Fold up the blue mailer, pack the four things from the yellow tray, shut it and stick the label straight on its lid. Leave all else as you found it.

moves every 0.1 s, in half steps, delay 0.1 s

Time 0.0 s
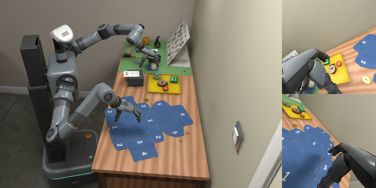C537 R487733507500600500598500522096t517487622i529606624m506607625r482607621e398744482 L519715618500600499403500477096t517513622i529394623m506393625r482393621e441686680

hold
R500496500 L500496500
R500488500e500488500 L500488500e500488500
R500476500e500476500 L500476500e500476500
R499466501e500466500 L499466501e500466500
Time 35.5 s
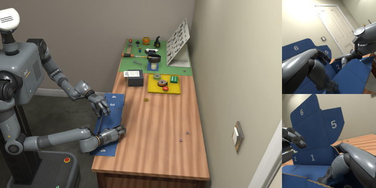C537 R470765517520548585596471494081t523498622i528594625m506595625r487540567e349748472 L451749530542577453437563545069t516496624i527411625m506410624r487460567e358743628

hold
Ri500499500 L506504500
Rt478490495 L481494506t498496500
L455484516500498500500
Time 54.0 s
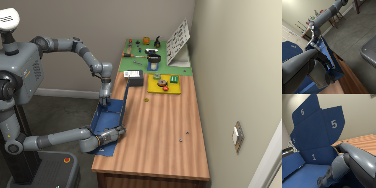C537 R470765517520548585595471494080t522499622i528595625m506595625r487540566e349748472 L449757568508600505508494600023t518477623i525437623m506437621r487458559e392700654

L506506498481500503500t501476493m500504499
L506506498481500503500i499509497r500500499
L506506498483500505500t501478493m500504498
L506504495484500503500t501474492i499514496m500510497
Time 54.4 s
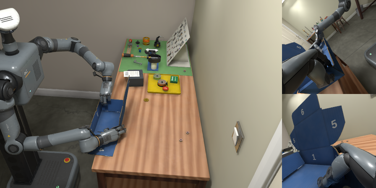C537 R470765516520548585595471494080t522499622i528595625m506595625r487540566e349748472 L449757569506600493507506600016t518471621i525439623m506438621r487458558e389701656

Lt501474492i499514496
L505504490t501474491i499514495m500510496r500499499
Li499510496
Lt502476491
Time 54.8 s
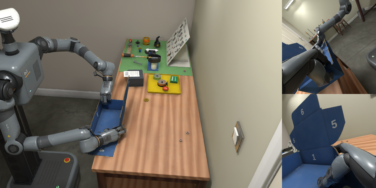C537 R470765516520548585596471494080t522499622i528595625m506595625r487540567e349748471 L449757570505599489507511599007t517467621i524444623m506443621r486457557e387702657

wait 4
Rr500500501 L505506488m500507496
L505512485500500503500
L505518485502500506500t501477491
L505524485502500506500t503475490m500505498
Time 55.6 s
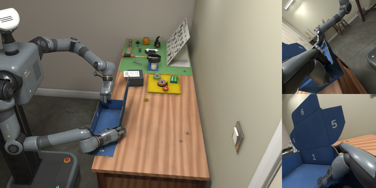C537 R470765516520548585596471494080t522499622i528596625m506595625r487540567e349748471 L449757570505599489507510599006t518467621i524444623m506444621r486457557e387702656

Ri500498501 L505530485502498506500
L505534485502498506500
L505538485501500507500
Ri500496501 L505538485501500507500
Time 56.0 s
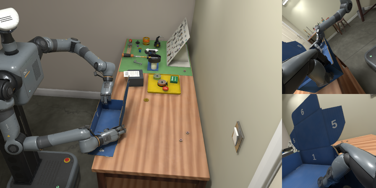C537 R470765516520548585596471494081t522499622i528597625m506595625r487540567e349748471 L449758570503600493506507600006t518466621i524445622m506444620r486457557e389702655

R500530506 L504538483
Ri499495501
Ri499494501
L504540489t502485495i500505498m500503499
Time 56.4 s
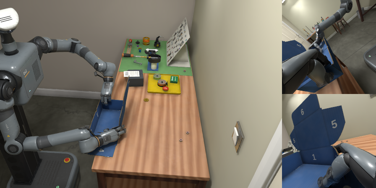C537 R470765515520548585596471494081t522499622i528597625m506595625r487540567e349748471 L449758569502600494506506600006t518467620i524445622m506444620r486457557e390702654

L502544490t500497500i500501500m500501500
R501530513 L502548490t500501500i500499500m500499500
Lt500499500i500499500m500499500
R501530513i500496500 L503536497
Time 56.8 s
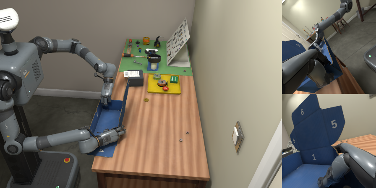C537 R470765515520548585596471493080t522499622i528595625m506595625r487540567e349748471 L450759568502600494507506600011t518472621i524445622m506444620r486457555e390703654

hold
R501530513 L501534501t500494499r500500502
L501530501500500506500t499503503i500497503m500496506r501503512
L504516504501506504500m500496505
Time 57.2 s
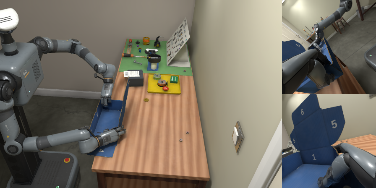C537 R470765515520548585596471493079t522499622i528593625m506595625r487540567e349748471 L450760568504600494507506600014t518473621i524443623m506442621r486458555e390703654

Ri500499501 L505504506501510501500t499503502i500500502m500498504
L508500509499510501500i500505500m500504500r500500508
Ri500500501 L508498509494506502500i499506500m500505500
Ri500499500 L507498507491502502500i499506500m500505500
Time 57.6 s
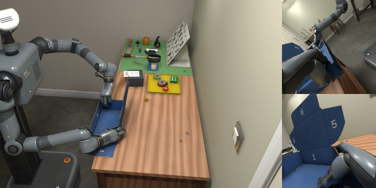C537 R470765516520548585596471494080t522498621i528595625m506595625r487540567e349748471 L450758569504600494513506599016t517476623i524444625m506442624r487460565e391703654

L505500506489500502500i500501499m500505500
L507500505487500501500t500498500i500502499m500503500
R497530505r500499500 L507500505489500502500t500491498i499507497m500502498r500500499
Lt502479495i499513496m500507495r500500497
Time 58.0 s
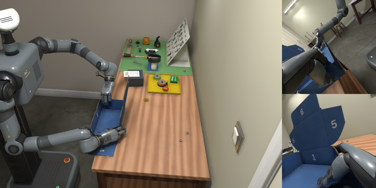C537 R470765516520548585596471494080t522498621i528594625m506595625r487540567e349748471 L450757570504599485514515598012t517473623i524445625m506445625r487460567e388704655

Lt503470489i498519492m500513492
Ri500500501 L507500502t504470488i498520491m500514492r500500497
Lt504470487i498519491m500514492r500500497
L506502500i498520491m500514493r500500497
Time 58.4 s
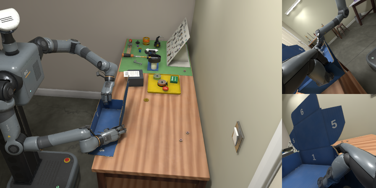C537 R470765516520548585596471494081t522498621i528597625m506595625r487540567e349748471 L450758570503599484514515598003t517468622i524448625m506448623r487460563e388704655

Ri500498500 L507510499504498502500r500500497
Ri500497500 L507522499508496503500r500500497
Rr500501500 L507534499512496505500e515500490
Ri500497500 L508544501514498507500m500513492r500499498e516502488
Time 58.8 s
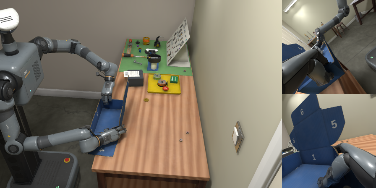C537 R470765516520548585596471494080t522499622i528596625m506595625r487540567e349748471 L450758570502599489511511599003t517468622i524449625m506448623r487460559e390703654

L510546502510498505500
Rr500499500 L508544503
R501530504 Lr500499499
hold
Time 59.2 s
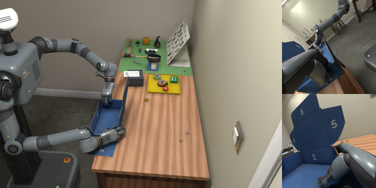C537 R470765516520548586596471494079t522500622i528595624m506595625r487541567e349748471 L450758570502600493511507599003t517468622i524449625m506449623r487459558e391702654

L508544503t503476491i499516493m500511494
L508548503t501490498i499506498m500504498
Ri500499501r500499499 L508554503t500501500i500499500m500499500r500501501
Lt500501500
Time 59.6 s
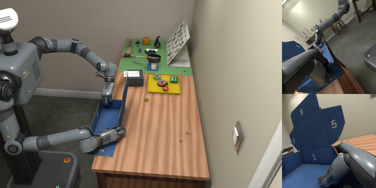C537 R469765516520548585595471494078t522500622i528595625m506595625r487540567e349748471 L451759570502600493511507599005t517469622i524448625m506448622r487458557e391703653

L507548505500500506500t500501500i500497500m500498501
Lt500500499m500497501r500500502
Lt500503500i501493500m500493501r500500503
Lt499503501i501488500m500491501r500502508
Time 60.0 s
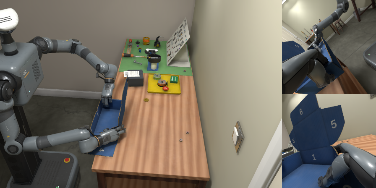C537 R470765516520548586595471494079t522500622i528596625m506595625r487540567e349748472 L451760569504600493512507599011t517473622i524446625m506446623r486458554e391703653

L507536507i501491500m500493501r500502509
R503530503 L509514508505496512500t499507502i501490500m500490501r500501515
L515484505509496510500t500511501i501488500m500487501r500501516
Ri500498500 L518458500509498508500t500515501i501485500m500483501r500500514
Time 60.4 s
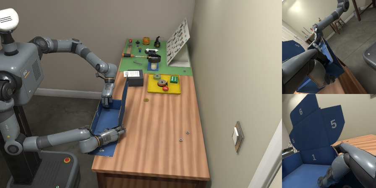C537 R470765516520548586595471494080t522499622i528596625m506595625r487540566e349748472 L452759570504600496510504599028t516479624i525434625m506435624r487460561e391703654

R500530503492496497500 L519438494510498505500t501516500i502483500m500482500r500499508
L518434490511498504500i501487500m500487500r500500499
L519440483508498503500t500505500r500500496
R499530501 L527468461t500499500
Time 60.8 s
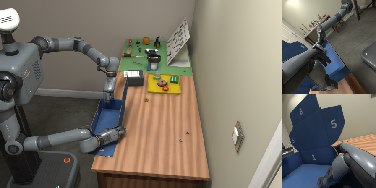C537 R470765516520548585595471494079t522499622i528594625m506595625r487540566e349748471 L455746568501600503509497600064t517495624i527415625m506415625r487460570e396698652

L534496435496500501500t500497500r500500498
L534520433493502501500
Ri500501500 L529536442493500501500
L518554466
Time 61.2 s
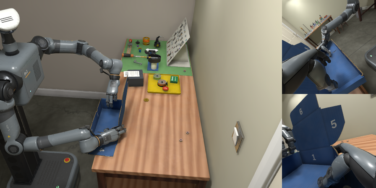C537 R470765516520548586595471494079t522499622i528594625m506595625r487540566e349748471 L461745556500600501509499600063t517493624i527414625m506414625r487460567e404699643

Rr500500501 L509570489494500500500e498524489
L504580499
L504578502497500500500
L503560500497500500500
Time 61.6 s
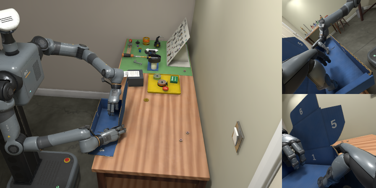C537 R470765516520548585596471494080t522499622i528596625m506595625r487540566e349748471 L462760553500600497509503600063t517493624i527414625m506414625r487460567e405705639

L503540500
L504530499
L503530500
L503530503
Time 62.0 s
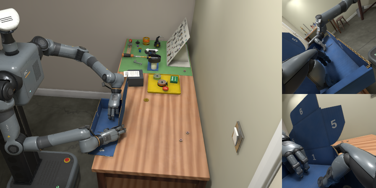C537 R470765516520548585595471494080t522500622i528596625m506595625r487540567e349748471 L462767552501600497509503600064t518494624i527414625m506414625r487460567e404709637

Ri500499500 L504530504
Lt499497500
hold
Rm500501500 Lt498496500
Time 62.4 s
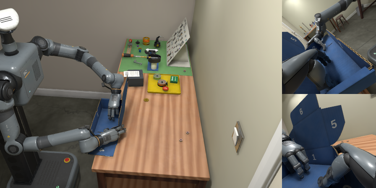C537 R470765516520548585595471494079t522500622i528596625m506595625r487540567e349748471 L462767552501600499508501600064t518495623i527414625m506414625r487460567e405709636

R503512500t479487496i500502500m500503500
R503494497
R500490482492498499500i500503500 Lt497495501
R494498460489500502500
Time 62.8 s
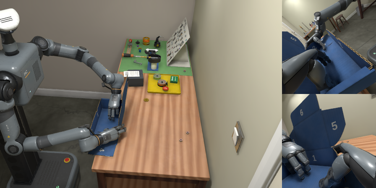C537 R470763516519549585596471495086t513496622i528598625m506598625r487540567e349748471 L463767552501600499508501600064t518494623i527414625m506414625r487460567e405709637

R489510443487500506500t490493496
R488514436484500509500t494495497i500499500
R488510441481498509500t495495497 Lt497496500
R487504452478494509500t497496498
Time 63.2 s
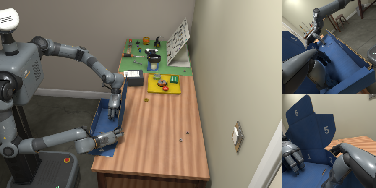C537 R466762503516559579597477497091t508490620i528598625m506598625r487540567e346746464 L462767552501600499508501600064t518494624i527414625m506414625r487460567e405709637

R487498458478492509500t499497499 Lt496495500
R488494460478492509500 Lt496494500
R493494474486496505500t509506504
R502500490494498502500t510508505
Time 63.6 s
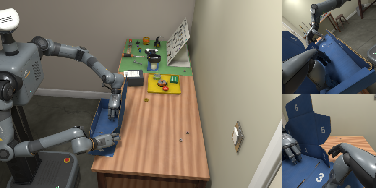C537 R462761495510570571598482504093t508488619i528598625m506598625r487540567e345743457 L462767552501600499508501600064t518494623i527414625m506414625r487460567e405709637

Rt509508504
Rt504504502 Lt496493500
R504504502t502504501i500498500m500499500
R497502505496498501500t500506500i499492500m500493500 Lt495493500
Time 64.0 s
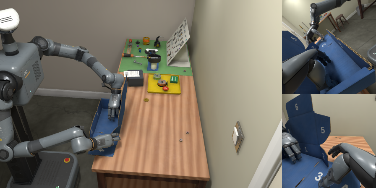C537 R462761495509571570598483505086t516496623i528598625m506598625r487540567e346743456 L462767552501600499508501600064t518494623i527414625m506414625r487460567e405709637

R489498512493498504500t500510500i499495500m500489500
R484498522490500504500t500504500i499495500m500495500
R485498532490504504500t500504500i500495500m500495500 Lt495492500m500500499
R490502552492516499500t500505500i500496500m500498499r500500499
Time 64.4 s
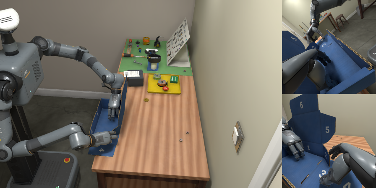C537 R458760499508576565599485505070t517503624i527590625m506590625r487540567e343744457 L462767552501600499508501600064t517494623i527414625m506414625r487460567e405709637

R497504572490526495500t501515500i500493500m500493499r500500497
R511504576491530492500t501516499i499493500m500492499
R527504570492528491500t500497500i500501500m500501501r500500501e494520580 Lm500500501
R530508559493524493500r500500502e505510554 L503528503t495491501
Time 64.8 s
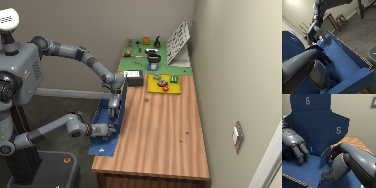C537 R459760513525579556597480486050t517516623i527583625m506583624r487540565e338749474 L462767553501600499508501600063t517493623i527414625m506414624r487460567e405708637

R526508544493518493500i501506500e508506536
R513504515t500496500e504500496 Lt496492500
R501502483499498501500i500503500e500492457
R489502445500488503500
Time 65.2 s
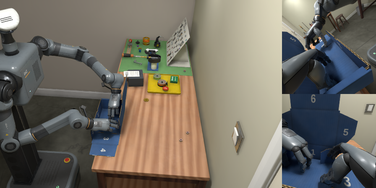C537 R462760518532579552595476479064t517506624i527587625m506588625r487540567e339749477 L462767553501600499508501600062t516492624i527414625m506414625r487460567e405708637

R480500417500482503500
R473498403498480504500
R471498403500480506500i500499500
R457496431499486501500i500498500 Lt497492500
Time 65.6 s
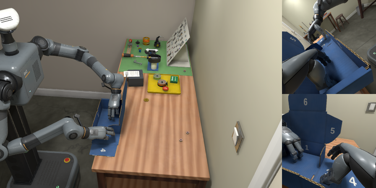C537 R455759498522581555597478493066t517506624i527589625m506588625r487540567e335739450 L462767553501600499508501600063t516493624i527414625m506414625r487460567e405708637

R440498462496494496500e432460459
R434500492495502494500e421476492
R440500513495504494500e425492521 Lt498492500
R471500539496504496500e459514541
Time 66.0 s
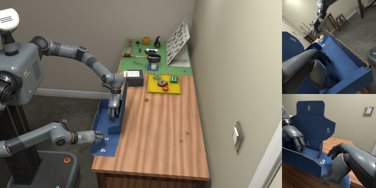C537 R442758493525581553596474495065t517506624i527587625m506588625r487540567e323733445 L462767553501600499508501600063t516493623i527414625m506414625r487460567e405708637

R505504560e504534550
R541506549499498508500e554536527
R566508527497494518500
R570508518494492524500
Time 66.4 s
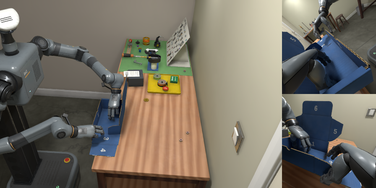C537 R446758504521583551597478496065t517506624i527587625m506588625r487540567e328740453 L462767553501600499508501600062t516492623i527414625m506414625r487460567e405709637

R560506522493488525500 Lt499492501
R541502541491484526500
R523502560490478525500t501502500
R514502570489476523500 Lt501492500
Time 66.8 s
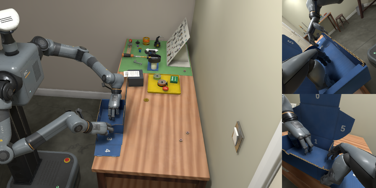C537 R453759510501588547600495507067t515504624i527586625m506588625r487540567e346740450 L463767552502600499508501600063t514493624i527414625m506414625r487460567e405708637

R513500572489476523500i500499500m500499499 Lt502492500
R510500560490480519500t503508500i500496500m500496499r500500498 Lt503495500m500501500
R509502546493484514500t502512500i500494500m500495499r500500497 Lt503491500i500504500m500504499r500500497
R507494520501494507500t502508501i500496500m500497500 Lt503488500i500506500m500506499
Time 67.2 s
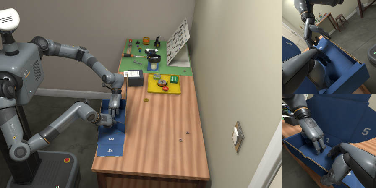C537 R454759523481590539597511523062t516506623i527584625m506585624r487540566e364737452 L463767553502600499508501600063t514493623i527414625m506414625r487460567e405708637

R509482498510506499500t501507500i500496500m500496500r500500497 Lt503490500m500503499r500500497
R511468482520514493500t501504500i500497500r500500497 Lt503492500i500502500m500499500r500500497
R512456471526518487500t501502500r500500497 Lt503494501r500500497
R501460462530520489500t500499500i500503500m500502500r500500504 Lt503497501i500499500m500498501r500500497
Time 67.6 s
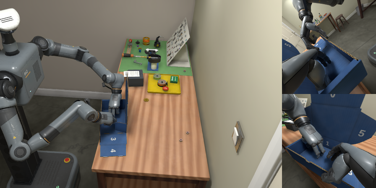C537 R455753522485586549598506519052t517512624i527579625m506581624r487540562e364738453 L463767553502600499509501600058t514492623i527417625m506418624r487460563e405709637

R487470455530520492500t500494500i501508500m500507500 Lt503498501i500498500m500498501r500499498
R479484458527516495500 Lr500499500
R487496477517508498500 Lt503498501m500499500r500500502
hold
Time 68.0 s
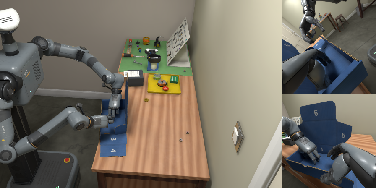C537 R452747514498574567600497506063t517507624i527586625m506587624r487540566e349740451 L463767552502600499509501600061t513493623i527416625m506415625r487459561e405709636

Lr500501502
R504502502 L504504502500500500500t503498500i500499500m500499500r500500502
R503502500500500500500
Lt502499500
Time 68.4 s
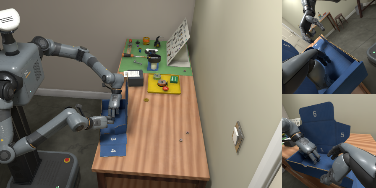C537 R452747514498573568600498506065t517506624i527587625m506587624r487540566e347740451 L464767552502600500509500600061t516492624i527415625m506415625r487459564e405708636

R500500500 Lr500500501
hold
L499506501499500501500t501501500i500499500r500500502
L496518504496500504500t501501500
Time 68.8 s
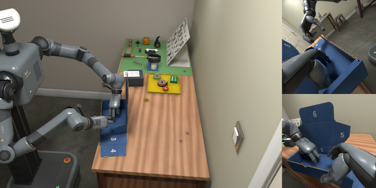C537 R452747514498573568600497506065t517506624i527587625m506587624r487540566e347740451 L464767552502600499509501600061t516492623i527414625m506414625r487459565e405708636

L490530506493500507500
L488532508
Lt504500501
hold
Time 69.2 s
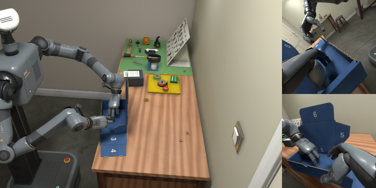C537 R452746514498573568600497506065t517506624i527587625m506587624r487540566e347740451 L463767552501600498509502600063t512493623i527414625m506414625r487459566e404709637

Lt507500501
R499500496503502500500 Lt507500501
R470496466516506500500 Lt508500501
R440496435527512497500 Lt508500502
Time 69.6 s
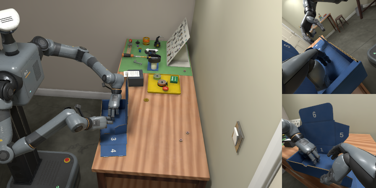C537 R449746511500570572600497504065t517506624i527587625m506587624r487540566e342740451 L463767552502600498509502600062t514493623i527414625m506414625r487459566e405709636

R426508437534516496500 Lt508500502
R425524454536518495500 Lt509500501
R421542468534518494500e370478546
R415556476534516494500e376472556 Lt510499501
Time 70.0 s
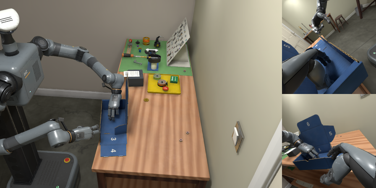C537 R432750500513549586599493490065t517506624i527587625m506587624r487540566e312736456 L463767552502600499510501600063t514493624i527414625m506414625r487459566e405709636

R415560479534516494500e394468564
R422562481534518494500e417476576 Lt510500501
R452562494534518494500
R484564509534518494500 Lt511500500
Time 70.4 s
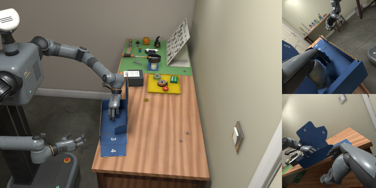C537 R416762496527524593596492474065t517506624i527587625m506587624r487540566e295732472 L463767552502600499510501600063t516493624i527414625m506414625r487459566e405709636

R502568517532516493500e514524555
R507568520532516493500e525522531
R507566520530516495500e530522522 L493532507
R507560517526514496500e532522518
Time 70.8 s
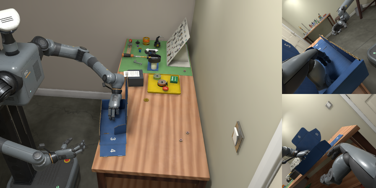C537 R416775499539502592592495461065t517506624i527587625m506587624r487540566e298736480 L463767552502600499510501600062t517493623i527414625m506414625r487459566e405709636

R506538510514508498500e521516508
Re507506502
R503502503
hold
